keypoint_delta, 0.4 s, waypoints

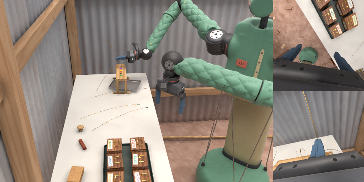R -134 764 1843, -99 14 -8, -8 0 100, 0. L 146 648 1033, 0 100 0, -76 0 65, 110. Camera 1740, 0 49 87, 100 0 0

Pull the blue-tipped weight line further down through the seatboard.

R501500501500500484498500515 L500500500500500500500500500
